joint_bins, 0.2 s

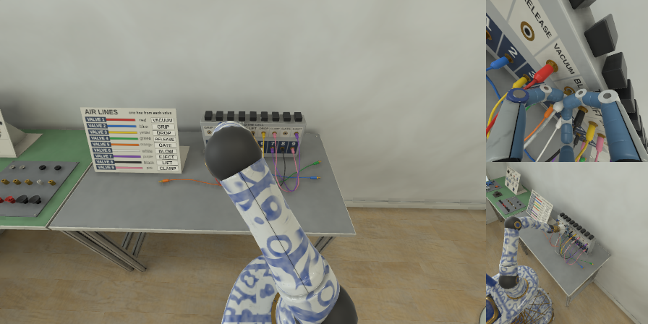R joints -46 44 -34 101 22 -12 70, 715 157 1012, 84 -3 -55, 23 -88 41, 5, tips 0 -14 134, 2 1 125, -13 7 134. Torso joints 572. Base. Head 0 48. Camera 17 151 1595, 67 0 -74, 0 -100 0

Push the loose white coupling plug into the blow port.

127 127 127 130 128 127 128 0 128 119 132 138 134 134 117 134 135 128 128 128 128 128 128
